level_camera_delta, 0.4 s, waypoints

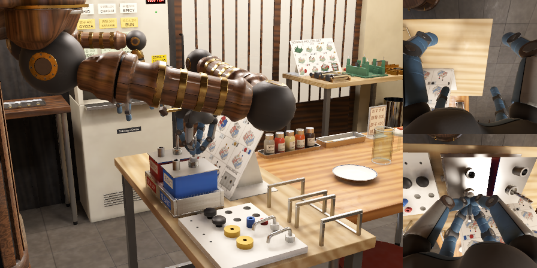R -31 463 1384, -8 98 19, 36 -15 92, 3, tips 0 -11 179, 12 0 178, 0 12 179, -11 0 179. L -255 445 1819, 1 100 -1, -93 1 36, 176, tips 0 98 179, 97 0 179, 0 -98 179, -98 0 179. Base. Camera 639, -1 29 96, 100 2 0

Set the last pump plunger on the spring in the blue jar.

R497502508482500492497t500515491i480499487m499477484r522500486 L500500501500500500501t500500500i500500500m501499500r500501500 B500500500
